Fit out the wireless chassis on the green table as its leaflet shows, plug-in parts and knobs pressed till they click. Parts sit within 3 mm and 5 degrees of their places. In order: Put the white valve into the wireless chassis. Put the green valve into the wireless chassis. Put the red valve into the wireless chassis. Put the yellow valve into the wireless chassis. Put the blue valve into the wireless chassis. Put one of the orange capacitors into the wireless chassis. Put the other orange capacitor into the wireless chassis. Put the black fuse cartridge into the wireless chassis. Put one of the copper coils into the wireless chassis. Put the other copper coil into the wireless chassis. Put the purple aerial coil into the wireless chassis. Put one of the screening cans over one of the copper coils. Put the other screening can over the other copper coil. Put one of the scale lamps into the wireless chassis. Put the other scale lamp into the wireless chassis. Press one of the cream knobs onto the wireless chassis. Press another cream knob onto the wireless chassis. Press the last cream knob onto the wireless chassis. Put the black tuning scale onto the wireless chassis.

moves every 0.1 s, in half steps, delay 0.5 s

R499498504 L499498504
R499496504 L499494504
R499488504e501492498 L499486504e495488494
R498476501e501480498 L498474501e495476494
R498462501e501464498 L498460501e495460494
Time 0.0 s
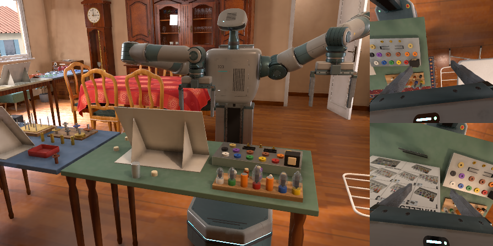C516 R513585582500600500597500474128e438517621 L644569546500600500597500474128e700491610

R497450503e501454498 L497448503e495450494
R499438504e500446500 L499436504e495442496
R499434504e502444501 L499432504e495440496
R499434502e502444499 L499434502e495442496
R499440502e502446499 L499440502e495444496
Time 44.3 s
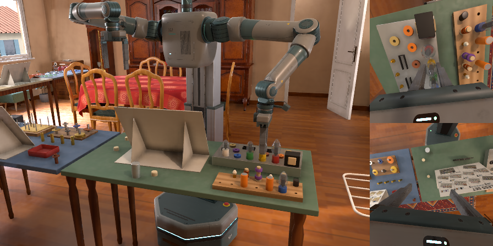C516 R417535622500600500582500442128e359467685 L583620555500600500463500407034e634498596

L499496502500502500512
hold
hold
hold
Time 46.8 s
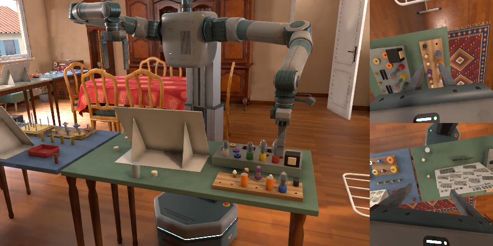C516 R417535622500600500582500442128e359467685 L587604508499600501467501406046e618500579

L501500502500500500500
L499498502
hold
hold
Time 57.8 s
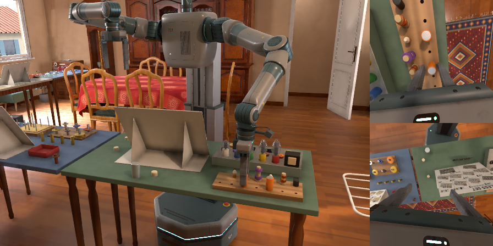C516 R417535622500600500582500442128e359467685 L555632512500600500468500405042e596514568

L514440517498496499500
L531416536500492500500
L551404554500486500500
L563402568500484500500
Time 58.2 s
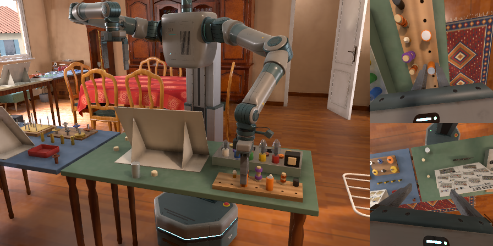C516 R417536622500600500582500442128e359467685 L555632512500600501468500405026e596514568

L571408577502482501500
L575414580502480501500
L578422583502478501500
L581428588502478501500
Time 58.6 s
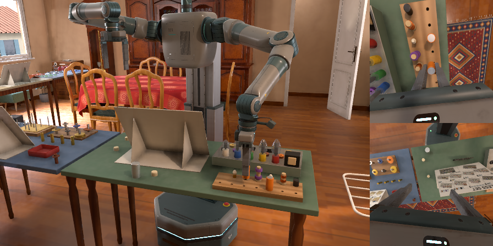C516 R417536622500600500582500442128e359467685 L558623515500600500471500404026e602509570

L582432590502478501500
L585438593502476501500
L587450594500476500500
Re501502496 L591464597501474498500e569482607
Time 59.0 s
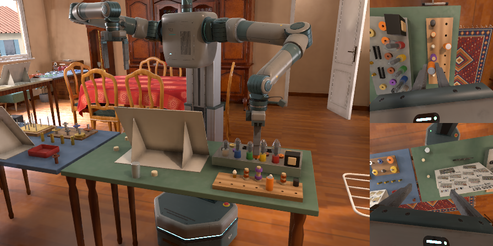C516 R417535622500600500582500442128e359467685 L570607527500600499481499402026e620501581

L589488595502476499500e560486601
L583514589502478501500e547492589
L568548574502482501500
L549580554500486500500
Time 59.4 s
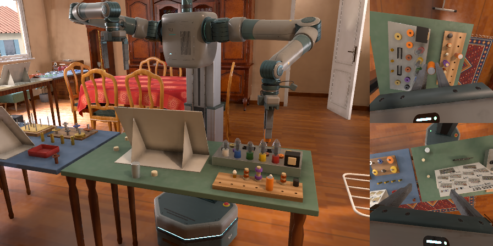C516 R417535622500600500582500442128e359467685 L585596542500600499495499400026e636495598

L530600534
L514604517500496500500
L504586509
L501556504
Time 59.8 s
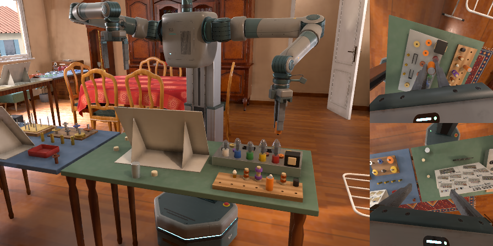C516 R417535622500600500582500442128e359468685 L600596557500600500508500400026e647492616

L501528504
hold
hold
hold
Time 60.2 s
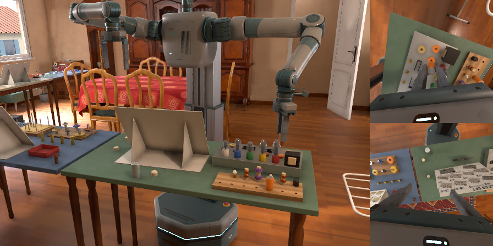C516 R417536622500600500582500442128e359468685 L605612563500600500513500401026e647492616

hold
hold
hold
L498498501
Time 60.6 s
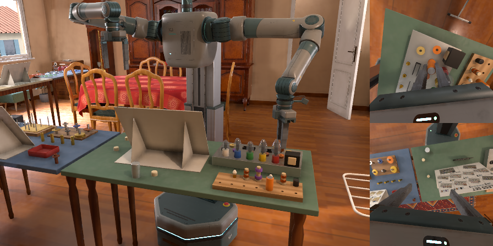C516 R417535622500600500582500442128e359468685 L605618563500600500514500401026e645493612

hold
hold
hold
L499504502
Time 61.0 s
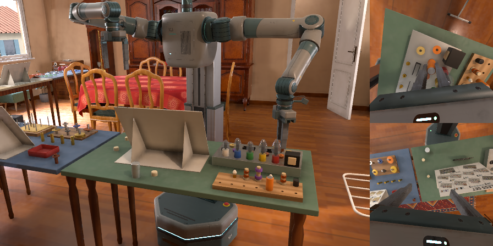C516 R417536622500600500582500442128e359468685 L605618563500600500514500401026e645493612

L499512502
L499520502
L499522502
L499526502
L498526501
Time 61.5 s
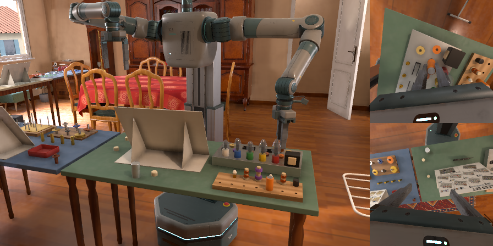C516 R417535622500600500582500442128e359468685 L605618563500600500514500401026e645493612

L498514501
L498504501
L498498501
hold
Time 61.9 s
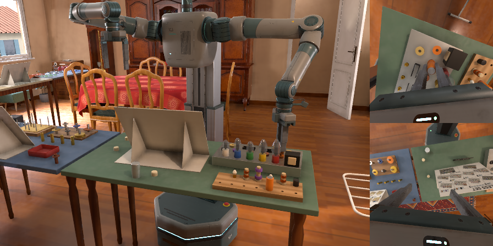C516 R417535622500600500582500442128e359468685 L605622563500600500514500401026e644494610

hold
hold
L498496501500500500515
L498496501500500500514
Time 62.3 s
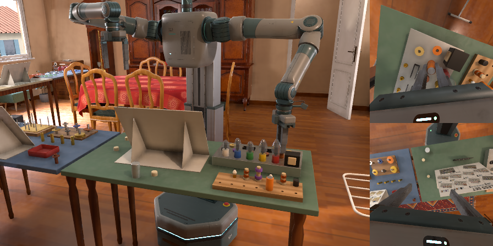C516 R417536622500600500582500442128e359468684 L605623563500600500514500401026e643495608

hold
L499496504
hold
L499492504
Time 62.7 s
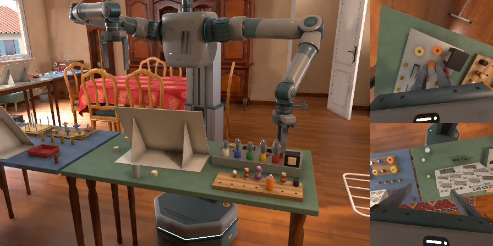C516 R417535622500600500582500442128e359468685 L605623563500600500514500401026e643495608

L499470502e510500522
L499442502
L499410502
L497390497
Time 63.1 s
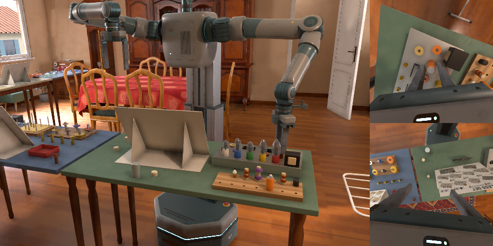C516 R417536622500600500582500442128e359468685 L604623562500600501514501401040e643495608

L487396480
L476414453
L462442422500498500500
L451464396
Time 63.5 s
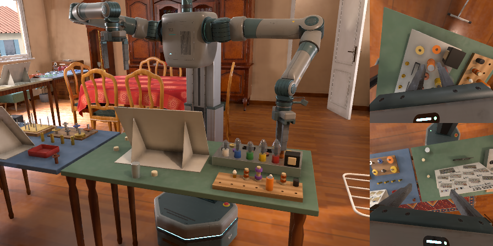C516 R417536622500600500582500442128e359468685 L604618562500600500514500401040e645494611

L444484384500496500500
L441496379500496500500
L441508381
L443518381498496499500
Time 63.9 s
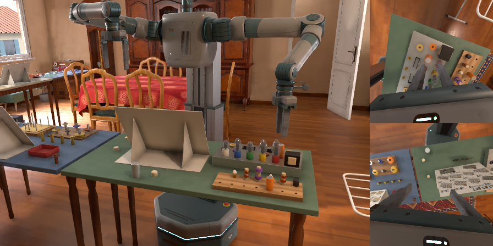C516 R417535622500600500582500442128e359468685 L602601558500600500514500401040e648492618

L444528384498496499500e408518394
L444538384498496499500e398522400
L447550387e387526401
L452564399
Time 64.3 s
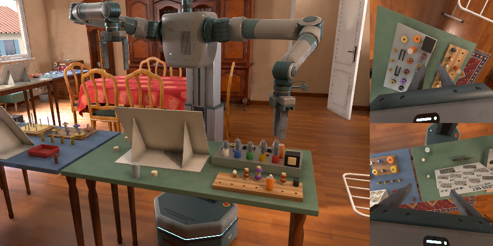C516 R417536621500600500582500442128e359468684 L593599537500600501516501401040e640495603

L465574425496498499500
L478574454
L491558481496498499500
L497538495
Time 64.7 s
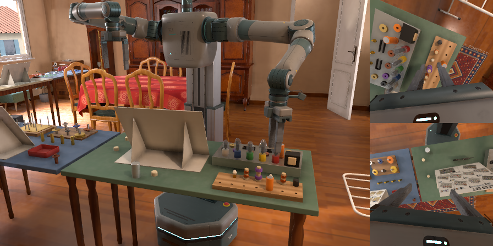C516 R417535622500600500582500442128e359467685 L583604517499600501518501402040e625498585

hold
hold
L499500502
hold
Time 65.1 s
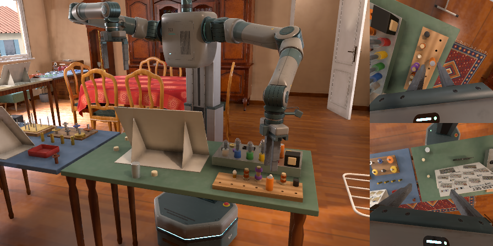C516 R417536621500600500582500442128e359467685 L577617505500600501519501402040e608505573

hold
hold
L501524504
L501550504
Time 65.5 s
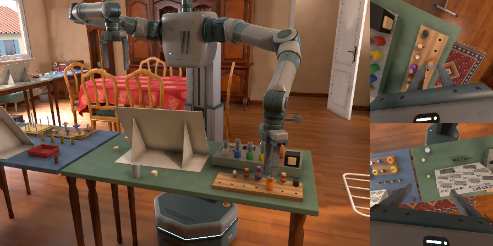C516 R417535622500600500582500442128e359467685 L577620504500600500519500402040e605508572

L499564504
L499560502
L499538502
hold
hold
